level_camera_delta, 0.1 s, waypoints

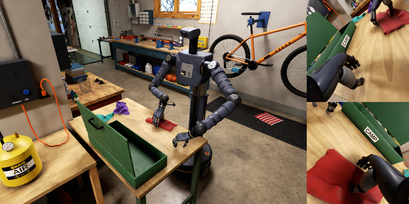R 34 905 1325, 0 100 0, -56 0 -83, 70, tips 15 5 125, 21 90 126, 4 89 125, -13 88 122, -27 87 110. L 169 893 1029, -13 99 4, 95 14 -29, 38, tips 15 -20 124, 21 -73 125, 4 -73 125, -13 -74 121, -28 -76 110. Base. Camera 926, -1 46 89, 100 2 0

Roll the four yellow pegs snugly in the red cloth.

R500500500500501500492t500505500i500498500m500497500r500497500l500500500 L500500501499499499500t500500501i499500500m500501500r500499500l500500500 B500500500
